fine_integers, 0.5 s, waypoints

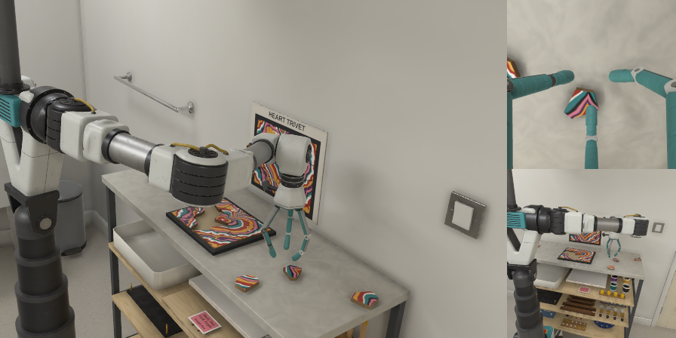R 445 -528 45, 0 1 -100, 90 -44 0, 50, tips 0 -31 200, 27 16 200, -27 16 200. Base. Camera -524 -1295 792, 68 63 -38, 70 -71 6
44477,-52758,4480,-26609,-16598,-113,5026,0,-3138,19951,2718,1586,19962,-2749,1588,19953,0,0,0

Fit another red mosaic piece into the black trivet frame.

43320,-56761,4467,-26384,-17058,42,5070,0,-3130,19975,2700,1562,19972,-2722,1564,19965,2,-13,0
